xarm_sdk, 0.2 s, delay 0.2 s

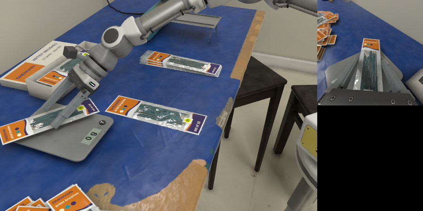R 421 639 60, -11 79 -61, 99 14 0, 70. Camera -263 641 552, 74 -32 -60, -39 -92 0
arm.set_servo_cartesian([420.8, 639.2, 60.2, -179.9, -52.7, 97.8])
arm.set_gripper_position(745)

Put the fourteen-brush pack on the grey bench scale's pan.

arm.set_servo_cartesian([422.9, 640.5, 31.6, -180.1, -52.9, 98.9])
arm.set_gripper_position(718)
